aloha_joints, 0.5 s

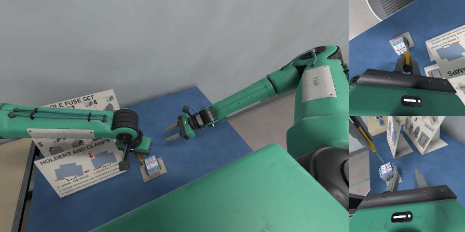R joints 93 58 -137 119 -145 -10 -152, 465 -150 152, 22 83 -50, 97 -26 -1, 44. L joints 93 18 -107 122 83 -75 -109, 389 2 203, 1 0 -100, 57 82 0, 17. Torso joints 739. Base. Camera 126 -32 725, 58 -26 -77, -40 -92 0
[1.616, 0.307, -1.867, 2.132, 1.444, -1.311, -1.906, 0.16, 1.631, 1.005, -2.398, 2.076, -2.527, -0.174, -2.652, 0.40, 0.739, 0.000, 0.000, 0.000]

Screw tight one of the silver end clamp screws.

[1.579, 0.303, -1.833, 2.128, 1.427, -1.366, -0.849, 0.00, 1.631, 1.005, -2.398, 2.076, -2.527, -0.174, -2.652, 0.40, 0.739, 0.000, 0.000, 0.000]
